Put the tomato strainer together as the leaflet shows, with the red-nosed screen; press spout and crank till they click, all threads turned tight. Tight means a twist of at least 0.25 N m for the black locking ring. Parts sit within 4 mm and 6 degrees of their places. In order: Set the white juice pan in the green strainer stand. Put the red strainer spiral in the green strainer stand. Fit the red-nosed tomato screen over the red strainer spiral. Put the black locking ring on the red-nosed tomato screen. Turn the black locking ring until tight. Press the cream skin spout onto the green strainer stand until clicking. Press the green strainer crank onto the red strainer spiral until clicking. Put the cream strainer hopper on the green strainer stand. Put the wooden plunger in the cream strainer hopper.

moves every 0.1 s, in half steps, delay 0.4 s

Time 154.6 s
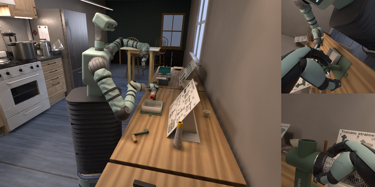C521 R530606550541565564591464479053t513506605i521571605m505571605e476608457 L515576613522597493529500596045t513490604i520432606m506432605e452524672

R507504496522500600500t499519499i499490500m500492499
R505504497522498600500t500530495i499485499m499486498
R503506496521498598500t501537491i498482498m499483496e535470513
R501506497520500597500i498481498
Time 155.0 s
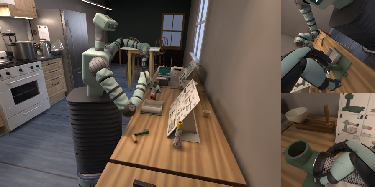C521 R531606550489565576590539480055t513505604i520573605m506572605e485605462 L515577613522597493529500596045t513490604i520432606m506432605e452524672

R499504498518500581500t501534492i498482498m500484496
R496502497513500559500t500530494i498484498m500486497
R496500497507500533500t500523497i498487499m500489498
Rt499516499i499490500m500492499
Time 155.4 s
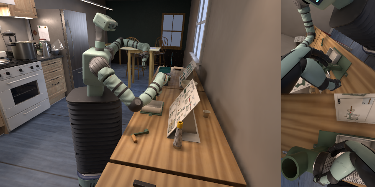C521 R531607549451526583536593492053t514507605i521572605m505571605e494597464 L515577613522597493529500596045t513490604i520432606m506432605e452524672

R496496497501500502500t499511499i499493500m501494499
Rt499508500i499494500m501495500
hold
Rt500512499i499492500m500493499
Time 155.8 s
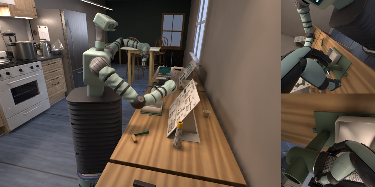C521 R532607550447492584489599502053t513507605i520573605m505572605e497594466 L515577613522597493529500596045t513490604i520432606m506432605e452524672

R496496497501500497500t500505500i500497500m500497500e497506506
R496496497499500494500t500500499i500501500m500500499
R497496499498500492500t500499500i500501500m500501500
R497496499499500489500t499498500i500502500m500502500
R496496497495500475500t499498500i500502500m500502500
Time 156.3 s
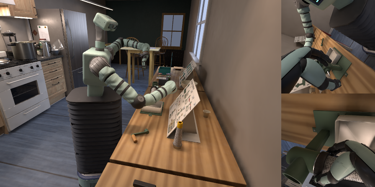C521 R532607549447492584489599502054t513507605i520573605m506573606e497594466 L515577613522597493529500596045t513490604i520432606m506432605e452524672

R499492498491500459500t499495500i500504500m500504500
R497490499485500437500t500494500i500505500m500505500e487510489
R495488498482500416500t500495500i499503500e477520488
R493488499479500406500t500498500e471526489
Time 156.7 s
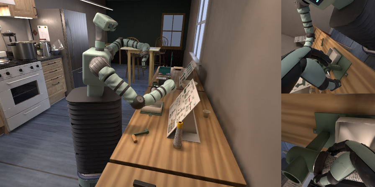C521 R531607550446498584497600501059t513504604i521576605m506575605e497595467 L515576613522597493529500596045t513490604i520432606m506432605e452524672

R491488500478500404500e468530495
R489490501479500406500e459538500
R488494502481500405500e451542502
R488496502480502403500e447540495
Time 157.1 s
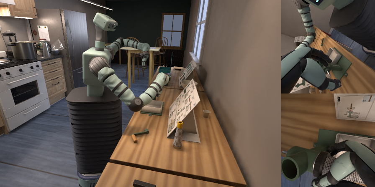C521 R531606549456536582549586489069t513498604i520580605m506580605e494597463 L515577613522597493529500596045t513490604i520432606m506432605e452524672

R489496501478502404500e450530485
R489498501478500404500e456518474
R487502501478500404500e463510471
R487506501480500403500e473504472
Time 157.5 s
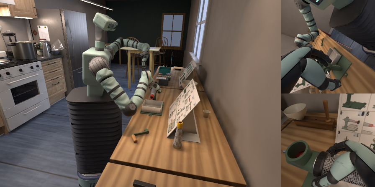C521 R531606550496568573594528479069t513499604i520580605m506580605e485605462 L515577613522597493529500596045t513490604i520432606m506432605e452524672

R488508502481500405500e485498478
R489510501483498420500e496496489
R492510502485498442500e504496495
R496508500492498465500
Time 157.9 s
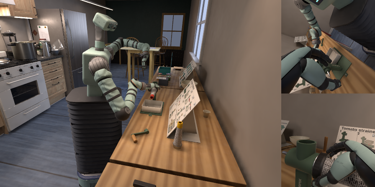C521 R530605549548563561587454479069t513499604i520580605m506580605e475609458 L515577613522597493529500596045t513490604i520432606m506432605e452524672

hold
R499498498499500498500
hold
hold
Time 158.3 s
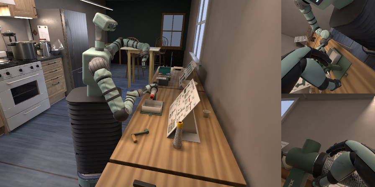C521 R529606550575537555550414488069t513499604i520580605m506580605e473609455 L515577613522597493529500596045t513490604i520432606m506432605e452524672

Rt500502500i500499500m499499500
Rt500505500i500493500m499493500
Ri500495500m500490500
R497498499t500505500i500496500m500495500
Rt500505500i500496500m500496500
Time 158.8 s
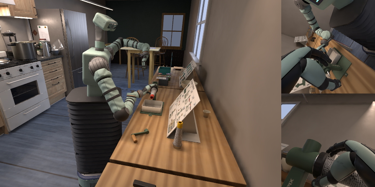C521 R530606550576535555548413489069t513499604i520580605m506580605e474608454 L515576613522597493529500596045t513490604i520432606m506432605e452524672

Rt500505500i500495500m500499500
Rt500512500i500495500m500493499
Rt502530496i499487500m500485497
R499498498501500502500t504545487i498478497m499477493
R501496497504500516500
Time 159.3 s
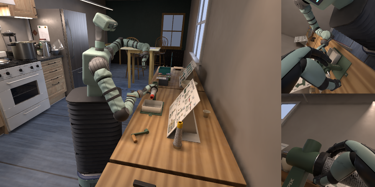C521 R530606550576535555548413489056t513504604i520573605m505573606e474609455 L515577613522597493529500596045t513490604i520432606m506432605e452524672

R503494498510500538500i498477496m500477493
R507492496516502565500t503540489i499480497m500479495e496506509
R510492497519502586500t502534492i499483498m500482496e505506518
R511492496522500596500t501526495i498488499m500487498e514504529
R511496496524500599500t500518498i498492500m500491499e523502537
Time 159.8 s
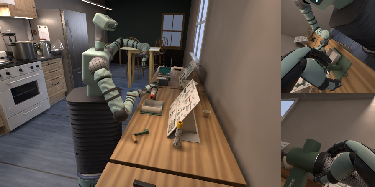C521 R530606550572541556556418487052t513507605i520572606m504571605e473609455 L515576613522597493529500596045t513490604i520432606m506432605e452524672

R510498497521500598500t499513499i499495500m500493499e534496543
R508500498521500598500t499510500i499497500m500495500e545486539
R508502498521500598500t499507500i499497500m500496500e551474526
R508504498521498598500t499511500i499495500m500493500
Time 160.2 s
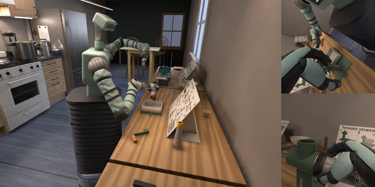C521 R530606550535567565594473478053t513506605i520571605m505571605e474610458 L515576613522597493529500596045t513490604i520432606m506432605e452524672

R506504499521498598500t500522498i499490500m500489498
R503504498521500598500t501535493i498483498m500483496
R501506497522500600500t503544487i498478497m499478494e536468507
R499506498523500597500t503542488i498479497m499479494
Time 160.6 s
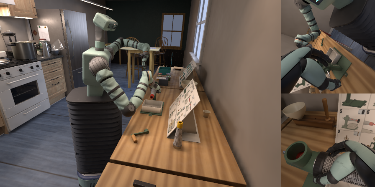C521 R531606550489564576589540480055t513505605i520573605m506572605e483607465 L515577613522597493529500596045t513490604i520432606m506432605e452524672

R497504499517500580500t502539490i498481498m499480495
R497502499512500558500t501533492i498483498m500483496e514490517
R496500500509500532500t500526496i499487499m500486497
R496496500504500511500t500518498i499491499m501490498
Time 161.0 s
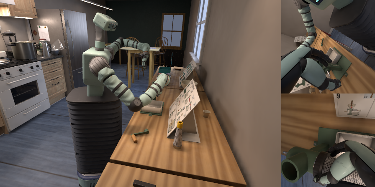C521 R531607550451526584535593492052t513506605i520572605m506571605e493599466 L515577613522597493529500596045t513490604i520432606m506432605e452524672

Rt500512499i499493500m501492499
Rt499508499i499495500m500494499
Rt499506500i499496500m500495500
R497496499500500496500t500503500i500498500m500498500
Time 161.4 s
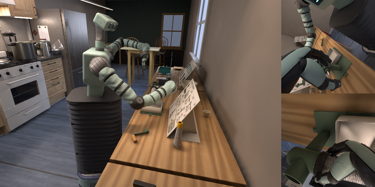C521 R532607550447492585489599503053t513507605i520572605m505572605e496596469 L515577613522597493529500596045t513490604i520432606m506432605e452524672

R497496499499500494500t500500501i500499500m500499500
R496496500498500492500t500499500i500501500m500501500
R497496499499500489500t500499500i500501500m500501500
R497494499496500477500t500498500i500502500m500502500
R497492499491500459500t500496500i500504500m500504500
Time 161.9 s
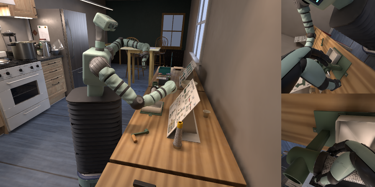C521 R532607550447492585490599503055t513506604i520574605m506573606e496596469 L515577613522597493529500596045t513490604i520432606m506432605e452524672

R496490497485500437500t500492500i500507500m500508500e486512492
R495488498481500417500t500495500i500505500m500506500e475522493
R493488499479500406500i500501500m500502500e470528496
R491488500478500404500e463534500
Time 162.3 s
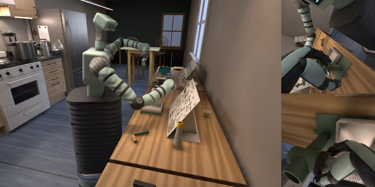C521 R531607550447500585501600500059t513504605i520576605m506575606e495597468 L515577613522597493529500596045t513490604i520432606m506432605e452524672

R489490501478500404500e456540504
R489492501478500404500t500501500e448542502
R488496502480500403500e442538491
R488498502480500403500e446528478
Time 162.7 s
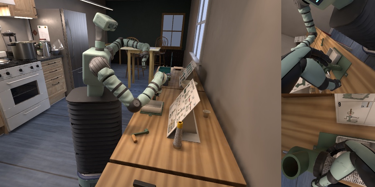C521 R531606550459541582557581487071t513498605i520581605m506581606e491601466 L515576613522597493529500596045t513490604i520432606m506432605e452524672

R487498501478502404500e455516466
R487502501478502404500e465506462
R488504502480500403500e473500465
R488508502479498406500e484496472
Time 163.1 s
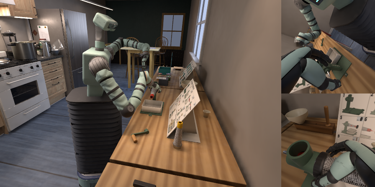C521 R531606550503570572596519478069t513499605i520580605m506580606e480609465 L515577613522597493529500596045t513490604i520432606m506432605e452524672

R488510502481498421500e495494482
R492508502487498441500
R496506500492498465500
R497504499498498488500
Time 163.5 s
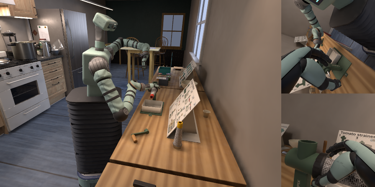C521 R531605550548563561586454479069t513499605i520580605m506580606e472611458 L515576613522597493529500596045t513490604i520432606m506432605e452524672

hold
R499498498
Ri500498500m500499500
Rt500506500i500495500m500494500
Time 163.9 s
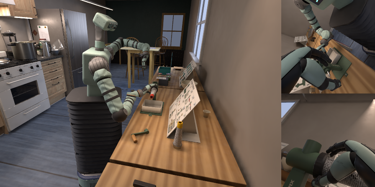C521 R530606550576535555549413489069t513499605i520580605m506580606e471610455 L515577613522597493529500596045t513490604i520432606m506432605e452524672

Rt500509500m500490500
Rt500505500i500495500m500496500
Rt500503500i500495500m500495500
Rt499499500i499500500m500499499
Rt500513499i499494500m500492498
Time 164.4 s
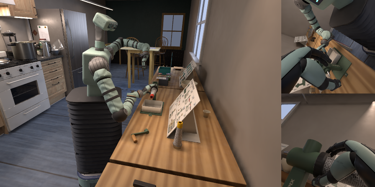C521 R530606550576535556548413489066t513500605i520578605m505579606e471610455 L515577613522597493529500596045t513490604i520432606m506432605e452524672

Rt502532495i499486500m500485497
R499498498501500502500t504546486i499477497m499478494
R501496497503500517500
R503492496508500539500t503543487i498478496m499477494
R507490496516502565500t502538489i498480497m500480495e497508511
R510490497520502585500t501531493i498484498m500483497e507506521
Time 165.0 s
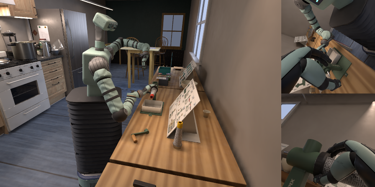C521 R530606550576535556548413489054t513506605i520572605m505572605e471610455 L515577613522597493529500596045t513490604i520432606m506432605e452524672

R510492497522500596500t500524496i498489499m500488498e516506532
R510496497521500598500t500516499i499494500m500492499e525504544
R510498497521500598500t499512499i499496500m500494499e533500550
R508500498521500598500t499509500i499497500m500496500e543492547
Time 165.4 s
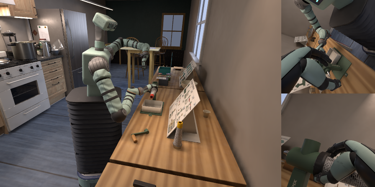C521 R530606550563551558571432483052t514507605i521571605m505571605e470611456 L515576613522597493529500596045t513490604i520432606m506432605e452524672

R507502496522500600500t499507500i499498500m500496500e552480535
R505502497522498600500t499511500i499495500m500494500e555466517
R505502497523498597500t499519498i499491499m500490498
R503504498523500597500t500530495i499485499m500484497
